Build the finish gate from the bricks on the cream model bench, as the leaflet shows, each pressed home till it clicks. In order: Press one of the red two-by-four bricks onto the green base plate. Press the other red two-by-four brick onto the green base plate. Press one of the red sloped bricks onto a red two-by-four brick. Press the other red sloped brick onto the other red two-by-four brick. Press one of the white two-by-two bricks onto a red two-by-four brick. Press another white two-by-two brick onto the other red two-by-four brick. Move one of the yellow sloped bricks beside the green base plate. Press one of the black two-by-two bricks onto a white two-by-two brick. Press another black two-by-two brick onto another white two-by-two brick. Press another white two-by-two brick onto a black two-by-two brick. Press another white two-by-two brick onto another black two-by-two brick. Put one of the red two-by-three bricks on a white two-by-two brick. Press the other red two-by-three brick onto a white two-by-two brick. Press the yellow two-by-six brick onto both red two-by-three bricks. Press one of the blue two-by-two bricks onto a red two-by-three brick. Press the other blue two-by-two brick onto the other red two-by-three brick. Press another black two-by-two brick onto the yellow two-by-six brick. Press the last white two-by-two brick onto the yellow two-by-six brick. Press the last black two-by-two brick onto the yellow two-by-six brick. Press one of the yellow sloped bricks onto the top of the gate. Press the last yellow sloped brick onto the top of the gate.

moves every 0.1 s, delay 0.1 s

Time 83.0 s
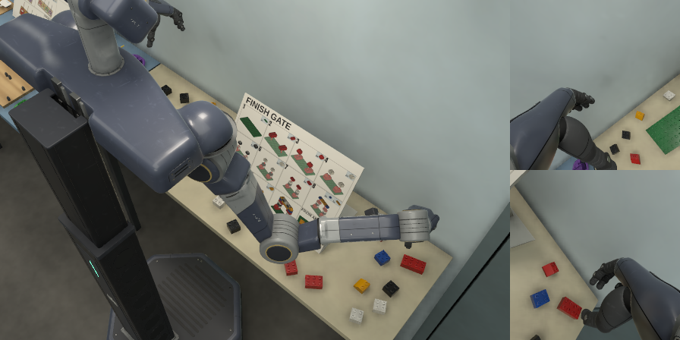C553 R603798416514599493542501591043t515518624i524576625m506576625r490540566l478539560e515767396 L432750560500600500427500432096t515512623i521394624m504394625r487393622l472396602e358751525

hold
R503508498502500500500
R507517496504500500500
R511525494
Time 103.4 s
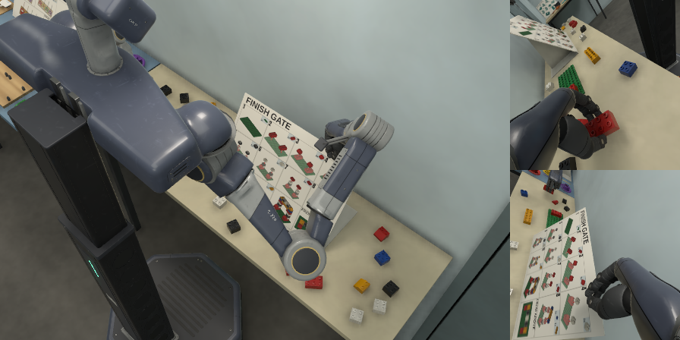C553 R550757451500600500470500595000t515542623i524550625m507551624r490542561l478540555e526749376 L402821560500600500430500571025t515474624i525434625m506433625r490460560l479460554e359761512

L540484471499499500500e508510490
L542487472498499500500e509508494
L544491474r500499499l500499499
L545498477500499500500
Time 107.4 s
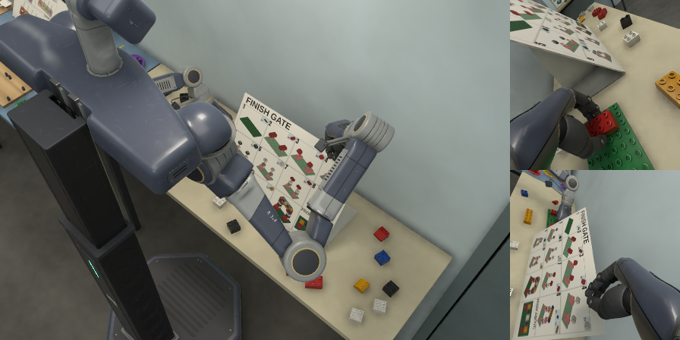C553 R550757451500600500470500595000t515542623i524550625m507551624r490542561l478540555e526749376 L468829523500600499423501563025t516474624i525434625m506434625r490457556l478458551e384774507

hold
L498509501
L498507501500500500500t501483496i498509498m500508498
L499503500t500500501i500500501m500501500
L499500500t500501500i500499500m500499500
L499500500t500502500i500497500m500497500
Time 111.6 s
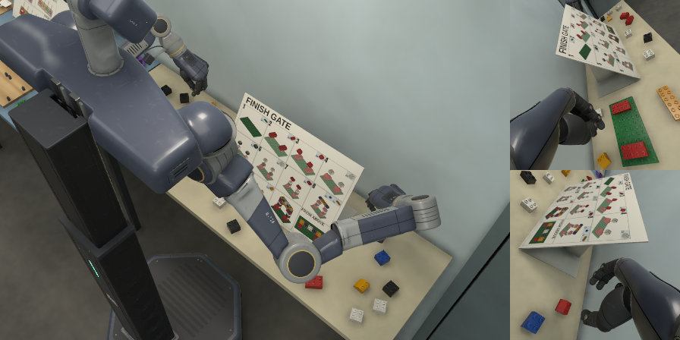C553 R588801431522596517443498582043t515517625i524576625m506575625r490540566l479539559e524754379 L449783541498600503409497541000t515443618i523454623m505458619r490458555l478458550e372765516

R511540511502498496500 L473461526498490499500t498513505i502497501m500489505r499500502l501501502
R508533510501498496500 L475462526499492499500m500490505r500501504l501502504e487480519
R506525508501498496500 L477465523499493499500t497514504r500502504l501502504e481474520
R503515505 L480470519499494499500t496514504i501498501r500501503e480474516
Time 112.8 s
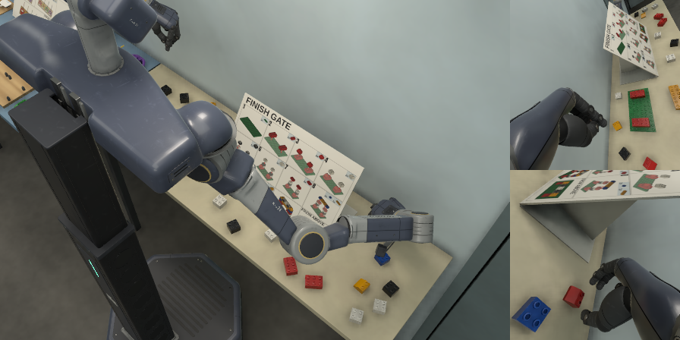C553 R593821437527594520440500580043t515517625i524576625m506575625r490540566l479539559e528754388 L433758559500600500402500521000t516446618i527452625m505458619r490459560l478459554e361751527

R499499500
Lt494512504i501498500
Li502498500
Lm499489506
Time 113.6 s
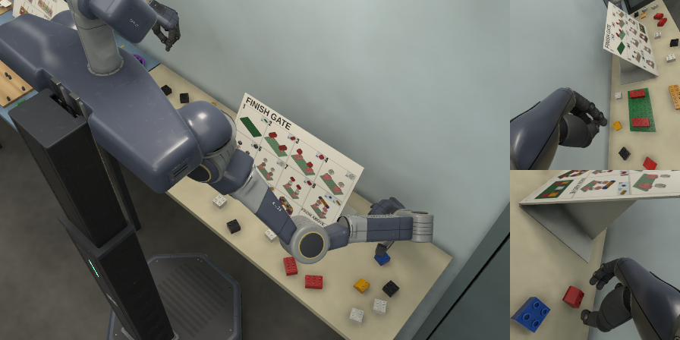C553 R593822437528594520440500580043t515517625i524576625m506575625r490540566l479539559e527755389 L433758558500600500402500521000t516447618i528450625m505457620r490459560l478459554e361751527

R499518499 Lt494511504
R499519499t500506500i500496500m500496500
R499515500i500495500m500495500 Lm499491505
R499510500t500506500i500495500m500495500
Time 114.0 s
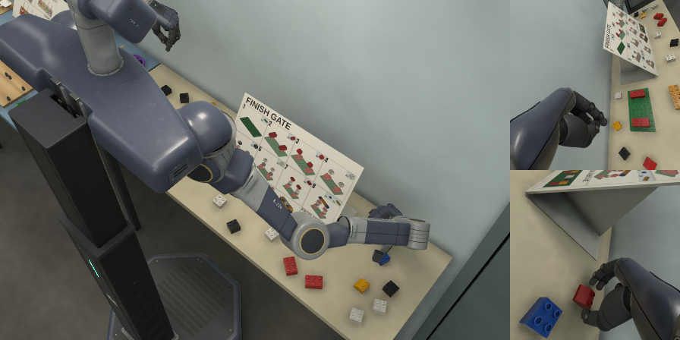C553 R593829437528594520441500581038t515520625i524574625m506573625r490540566l479539559e528755391 L433758558500600500402500521000t516448618i528450625m505456620r490459560l478459554e361751527

Rt500505500i500495500m500495500
R499501499t500505500i500495500m500495500
Rt500501500i500495500m500498500
Rt500507498i500498499m500497499 Li500500501
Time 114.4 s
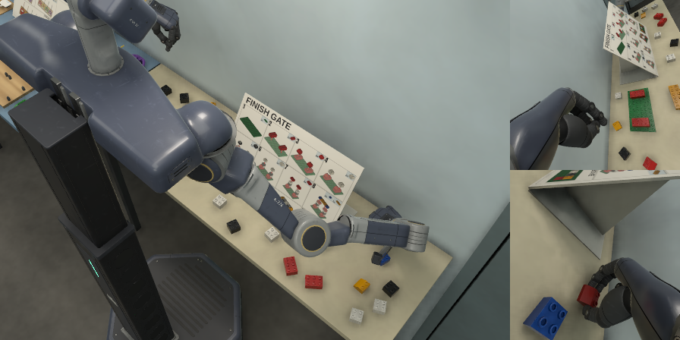C553 R593831437528594521441500581029t515524625i524568626m506568626r490540566l479539559e529755393 L433758558500600500402500521000t516448619i528450625m504455621r490459560l478459554e361751527

Rt501520494i499492498m500492497r500500498l500500498 Lm498492504
Rt503531489i498487496m500486495r500500497 Lt495510503
Rt503533487i498485495m500485493r500500497l501500497
Ri498484495m499484493r500500497 Li499501499m499495503
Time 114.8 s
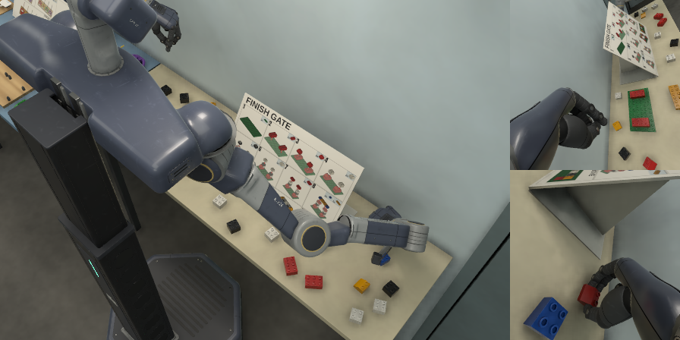C553 R593831437528594520441500581026t515527624i524568625m507568625r490540563l479539557e529755393 L433758558500600500402500521000t514453621i528449626m503450624r490459560l478459554e361751527

R499499500r500500497l501501498
R499496500r500500497l500501498 Lt498497499i498503499m500502500r500500501l501501501
R499493499t504531488r500500497l500500498 Lt501484494i496507497m500508496r500500501l501500500
R499487499l500500498 Lt503474487i494512494m501514491r500500498l501500499
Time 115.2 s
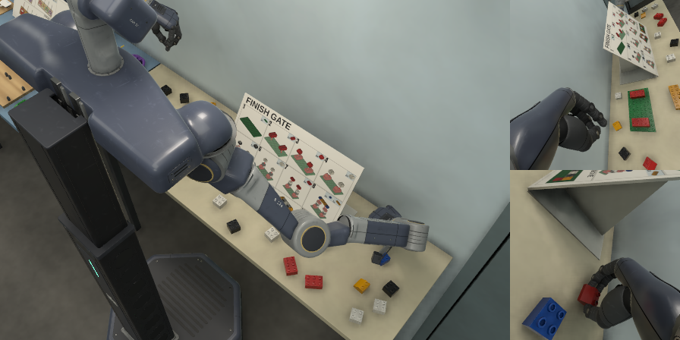C553 R593830437528594520441500581025t515527624i524568625m506568625r490540560l479540554e528755392 L433758559500600500402500521000t511454621i525454624m501448625r490459561l479460555e361751527

R499481499r500501497l500501498e499498490 Lt503480490i496508496m501510494l500499498
R499475498499499501500e501495488 Lt499492496i499502500m499507496r500499497l500499498
R498470496498498502500e502494489 Lt497500499i500498501m497503498r500499497l500499498
R494463491497497503500r499501499l500501499e500493486 Lt497512504i501495502m502496502l500499498
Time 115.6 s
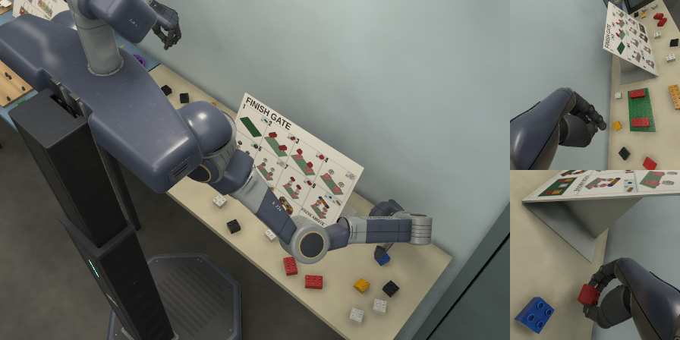C553 R593821437527594520440501580025t515527624i524568625m506568625r490541557l479541552e528755388 L433758558500600500402500521000t514446618i525455624m502451623r490458558l478459553e361751527

R489456487496496504500e499491483 Lr500499498
R483455483496496504500e498491480 Lr500500501l500501501
R477457482495496505500r500502499l500500499 Lm500498501r500501502l501501502
R471460484494495505500 Li501498501r500501503l501501503
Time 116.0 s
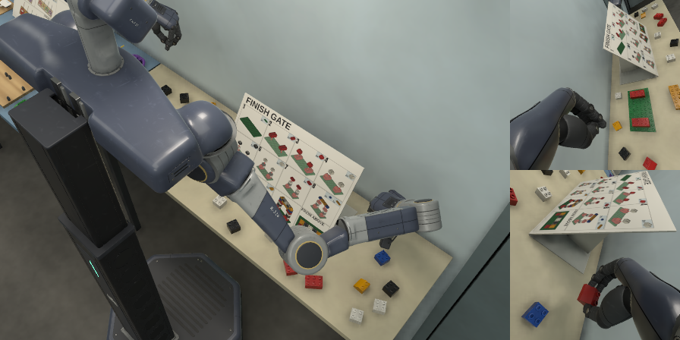C553 R586800429520597514435502576025t516527624i524568625m506568625r490542556l478542551e525751378 L433758558500600500402500521000t515448618i525453624m504449624r490458558l478459552e361751527

R465464488495495505500 Lt496510503
R459470494495496505500
R455475499494496505500e486500484 Lt495510503r500500501
R452481505495495504500e487498484 Li501498501
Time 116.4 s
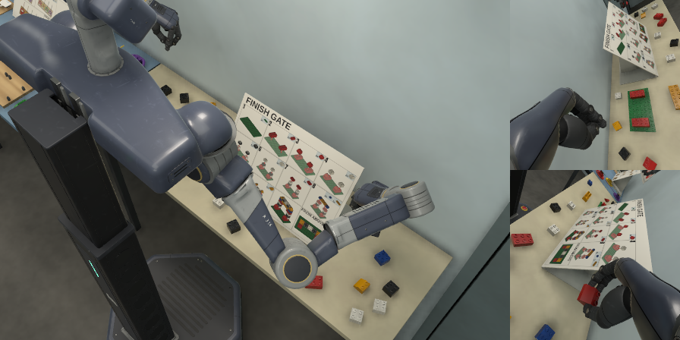C553 R569787426513599506430505571025t516527624i524568625m506568625r490543556l478542551e519751371 L433758558500600500402500521000t515449618i525452625m504450624r490458560l479459554e361751527

R450485510496496504500e489497485
R450489516496497504500e491498489
R451493519496497504500e493501495 Li501498501
R452496523496497503500e497498496 Lt495510502
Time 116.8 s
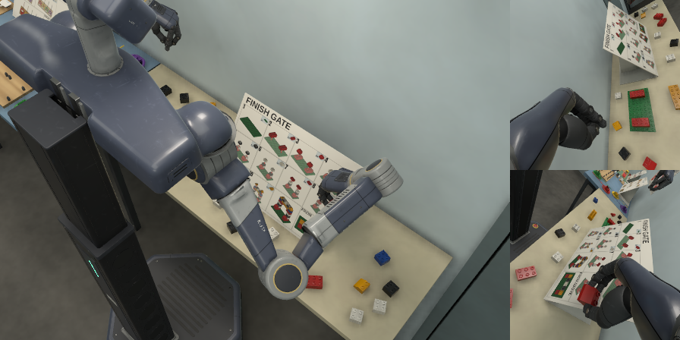C553 R547782432509600500426506567025t516527624i524568625m506568625r490543556l478542551e514751365 L433758558500600500402500521000t515449618i526452625m504450624r490458560l479459554e361751527

R453498525497497503500e500499499
R454500526498498503500e500506506 Lt494510503i502497501
R454501528499498502500e500511511 Lt494509503
R455502529501499500500e498513513
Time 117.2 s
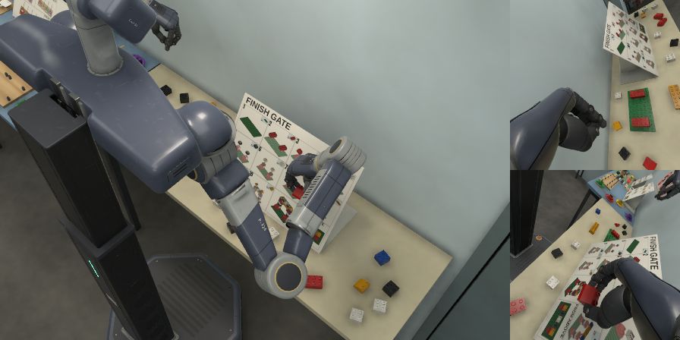C553 R526782443506600496423507564025t516527624i524568625m506568625r490543556l478542551e514753367 L433758559500600500402500521000t515451618i527450626m504450624r490458560l479459554e361751527

R457503529502500499500e496514514
R458503530503500499500e497514517 L499499499
R459503532504500499500e500514520
R460503533504500499500
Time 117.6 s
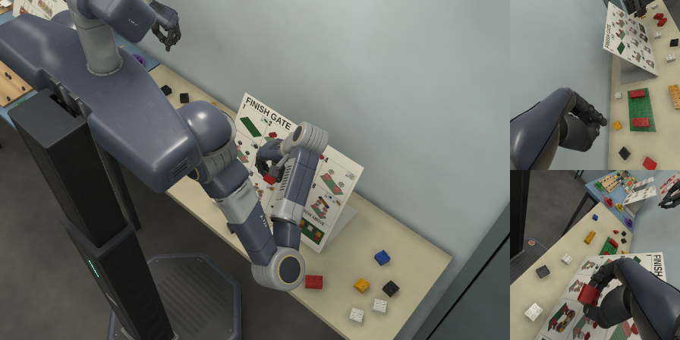C553 R507783457508600499423506564025t516527624i524568625m506568625r490543556l478542551e513759374 L433758559500600500402500521000t515451618i527450626m504451624r490458560l479459554e361751527

R461504534504500499500
R463505535504500498500 Li499500500
R464505536504500498500
R466506538504500498500e497515539 Li499501500
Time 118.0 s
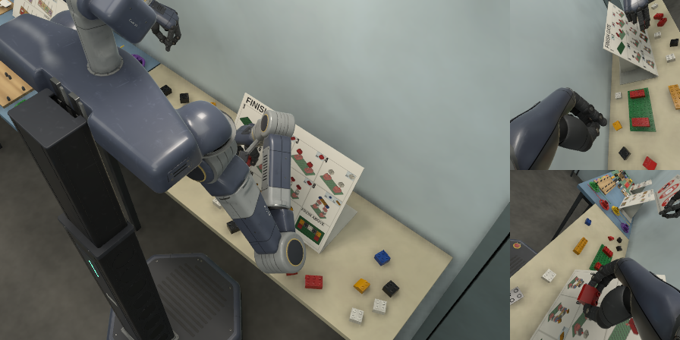C553 R491785474510599504423505564025t516527624i524568625m506568625r490543556l478542551e515765388 L433758559500600500402500521000t515451618i527450626m504451624r490458560l479459554e361751527

R468508539504500498500e493515540
R470509540505500498500
R472511541505501498500
R475515542505501497500
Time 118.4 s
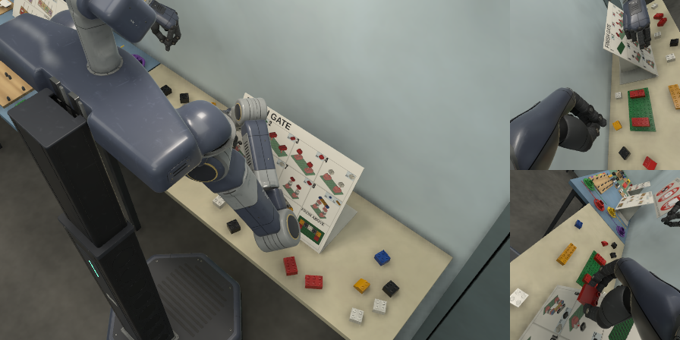C553 R477789492513599510424504565025t516527624i524568625m506568625r490543556l478542551e513770406 L433758559500600500402500521000t514451618i526450626m504451624r490458560l479459554e361751527

R477518542506500497500
R481522541506500497500
R484527539506500497500
R488534535507501497500
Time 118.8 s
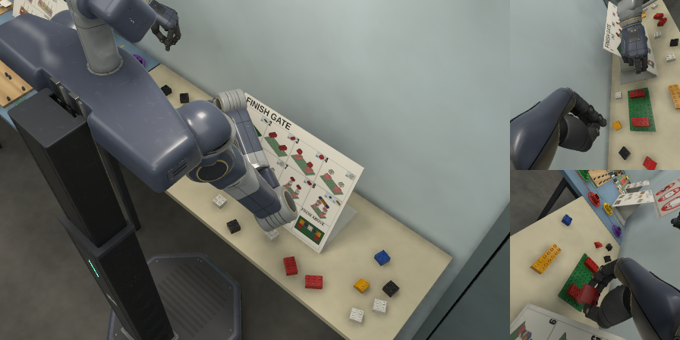C553 R468798508517597515424503565025t516527624i524568625m506568625r490543556l478542551e512770418 L433758559500600500402500521000t514451618i526450626m504451624r490458560l479459554e361751527

R492539529507501497500
R496539519506500497500
R499536511505500497500
R501529505504500498500e494504496
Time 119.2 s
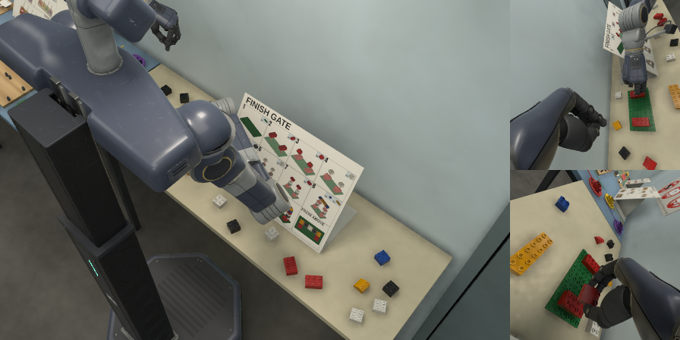C553 R464814520521595523424501565025t516527624i524568625m506568625r490543556l478542551e508771424 L432758559500600500402500521000t514451618i526450626m504451624r490458560l479459554e361751527

R502520501503500499500e497502496
R502510499t502531488i498483495e498501497
Re500501499
hold
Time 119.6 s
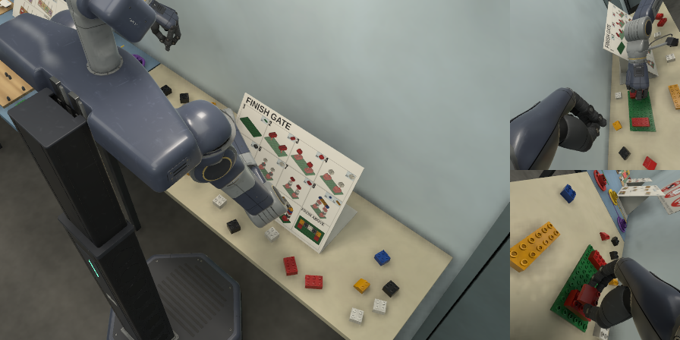C553 R464822521523594526424500565025t515527624i524567625m506568625r490543556l478542551e506772422 L433758559500600500402500521000t514451618i526450626m504451624r490458560l479459554e361751527

hold
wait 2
R501500499
R502500498
hold
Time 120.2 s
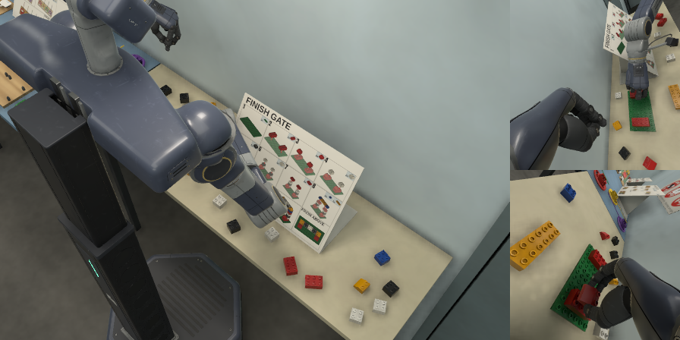C553 R465822521523594526424500565025t515527624i524567625m506568625r490543556l478542551e506772422 L433758559500600500402500521000t514451618i526450626m504451624r490458560l479459554e361751527

hold
hold
R501501498
R503504497
R503505497501501501500
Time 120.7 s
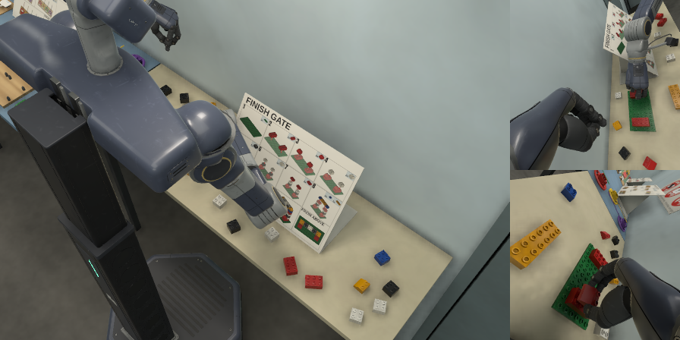C553 R466823521523594526424500565025t515527624i524567625m506568625r490543556l478542551e506773421 L433758559500600500402500521000t514451618i526450626m504451624r490458560l479459554e361751527

R501504498
R501502497500500500500
R502500497
R501500499
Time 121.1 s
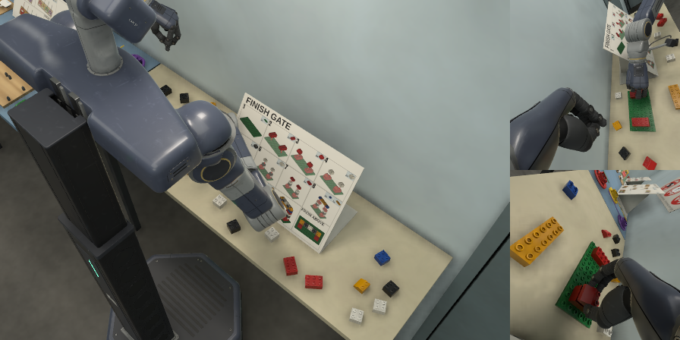C553 R466824520522594526425499566025t515527624i524567625m506568625r490543556l478542551e506773420 L433758559500600500402500521000t514451618i526450626m504451624r490458560l479459554e361751527

R500500501
R499499499
R498499497
R500500497
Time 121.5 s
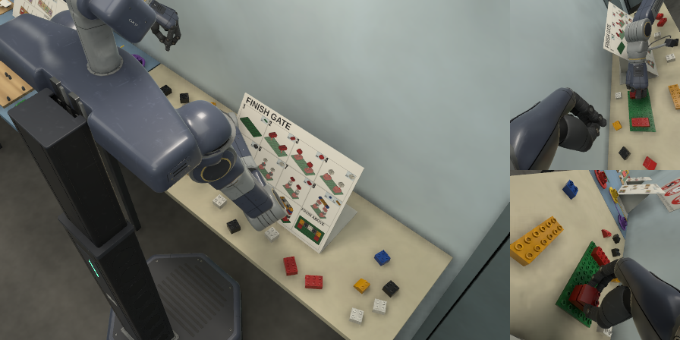C553 R466824520522594526425499566025t515527624i524567625m506568625r490543556l478542551e506773420 L433758559500600500402500521000t514451618i526450626m504451624r490458560l479459554e361751527

R503500499
R503501500
R500502499
R499505499
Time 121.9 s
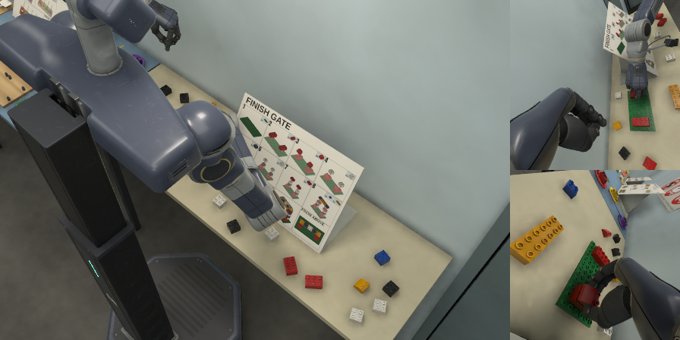C553 R467824520522594526425499566025t515527624i524567625m506568625r490543556l478542551e506773420 L433758559500600500402500521000t514451618i526450626m504451624r490458560l479459554e361751527

R499508499
R499508498t505532488m500485494
hold
hold
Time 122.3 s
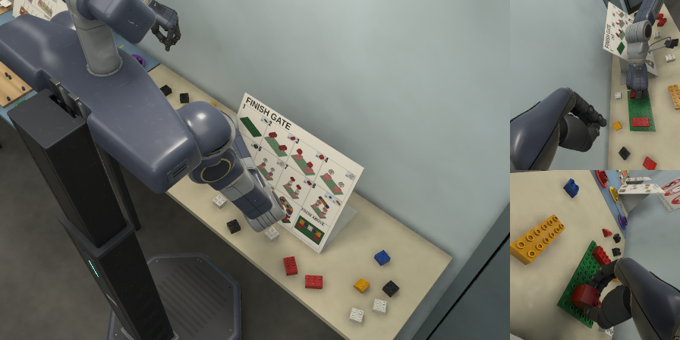C553 R467825520522594527425499566025t514527624i524567625m506567625r490543556l478542551e505773420 L433758558500600500402500521000t514451618i526450626m504451624r490458560l479459554e361751527

R499503499
R499500499 Li501500500
R500496499
R500493499
hold
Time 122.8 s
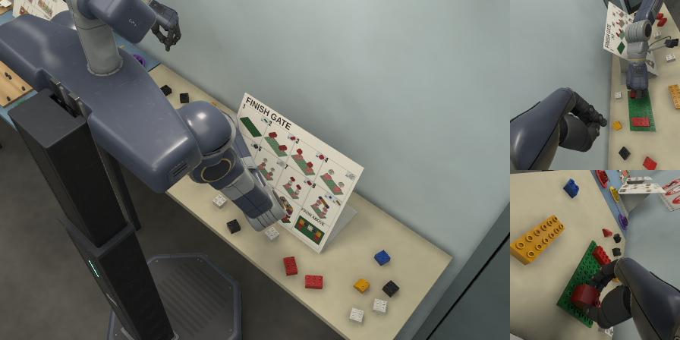C553 R467824520522594526425500566025t515527624i524567625m506568625r490543556l478542551e506773420 L433758559500600500402500521000t515451618i527450626m504451624r490458560l479459554e361751527

R500497498 Li499500500
hold
hold
hold
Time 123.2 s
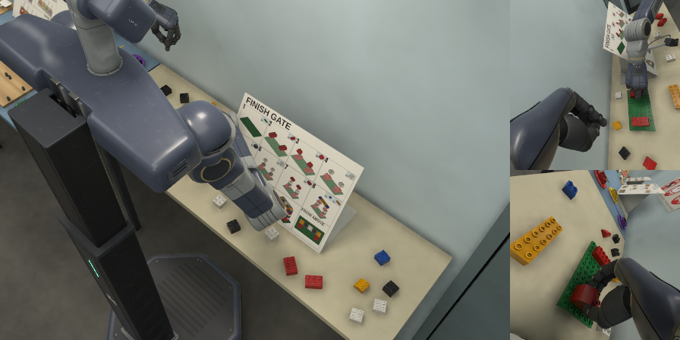C553 R467823520522594526425500566025t515527624i524567625m506568625r490543556l478542551e506773420 L433758559500600500402500521000t515451618i526450626m504451624r490458560l479459554e361751527

hold
R499502499
R499505499
R500507498
R500507498
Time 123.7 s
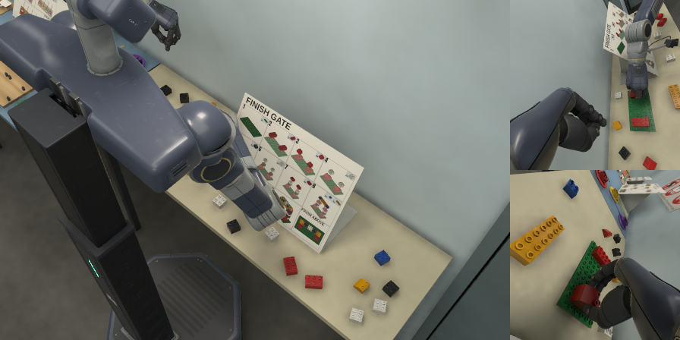C553 R466825520522594526425499566025t515527624i524567625m506567625r490543556l478542551e505773420 L433758559500600500402500521000t515451618i526450626m504451624r490458560l479459554e361751527

R500506498
hold
hold
R500509499 L498505500500508500500i500499500e498496502
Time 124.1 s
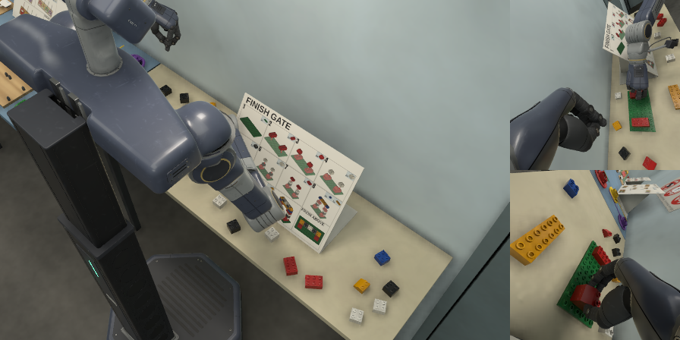C553 R466825520522594527425499566025t515527624i524567625m506567625r490543556l478542551e505773420 L433758558500600500402500521000t515451618i526450626m504451624r490458560l479459554e361751527

R500510498t504525492i498487496m500489496 L496511501500516499500t494514503i501494501m500491502r500501501l500500501e493490504
R501506498t501509498i499496499m500496499 L493518502500519499500t494526504i502484502m499482503r500502503l500500502e494493502
R501502498t500499500i500501500m500501500 L491524503501519499500t495531503i502475501m499476502r500502504l500500503e494495500
R501500499t500498500i500502500m500502500 L489530503500519499500t500521501i500478500m500482500l500500502e493495499
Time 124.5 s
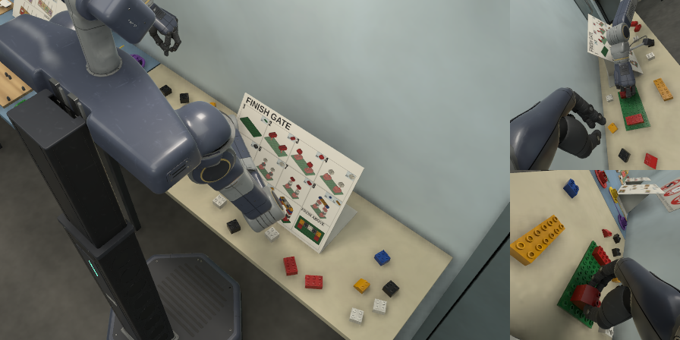C553 R466825520522594527425499566028t514525624i524568625m506568625r490543556l478542551e505773420 L430766560501600500412501547024t509474622i527437628m503433626r490460563l478460556e359748528

R501498498t500497500i500503500m500503500 L487534503500518500500t502510501i499486499m501490500r500500502l500500502e497498499
R500494498t500497500i500504500m500504500 L486538502501518500500t503503501i498494498m502497499e502503498
R500490498t501493500i500507500m500507500r500498504l500499504 L485541502501519500500t502500501r500499501e504504499
R500484499t501495500i500504500m500504500r500499503l500499503 L486544503500519500500t502499501r500499501l500501501e507504502
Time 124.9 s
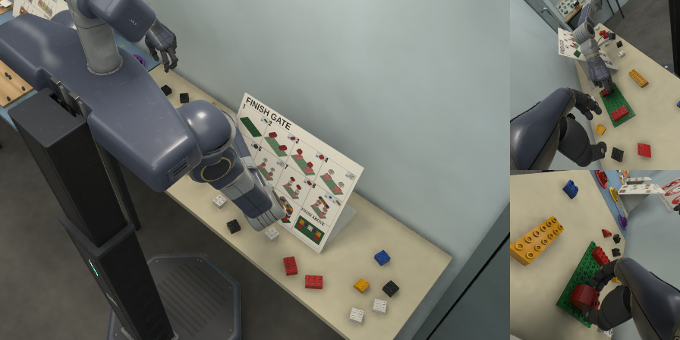C553 R466823520522594526425499566037t515521624i524573625m506573625r490543557l478541552e506773420 L424783561502600500428502570045t512484623i525424626m505424625r490460565l478460558e358749527

R500480499r500498506l501498505 L489547504501519501500i499500500m501500500e510503505
R500476497499502501500r500499504l500500503 L491550503501519501500t502499501e512503506
R500473494497505503500r500500504l500501503 L492550503501519501500l501501501e514503508
R501467487495508504500r500500502l500500502 L494546502501518501500e516503509
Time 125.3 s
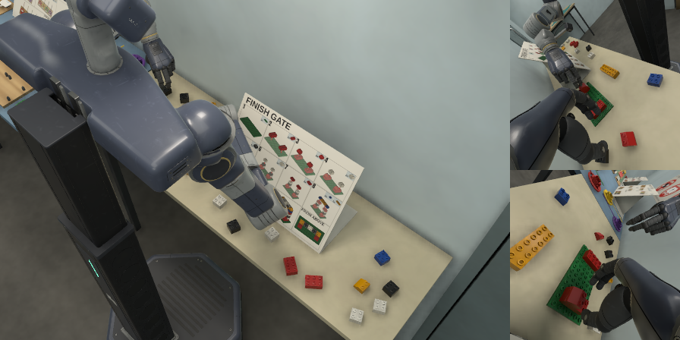C553 R466813519521595524427499569042t515518624i524575625m506575625r490541563l478540556e507772421 L419805564501600499451501587044t513483624i524424626m506424625r490460566l478461559e363750529

R503461480494510506500r500500502 L496541501501516500500e517502509
R510461473494512507500r500500502 L498532500501513500500
R516464467494512506500r500500502l501500501 L499523499501509500500t501499501i499500500m501500500
R521467465495511506500r500499501e496503480 L500512499501505500500
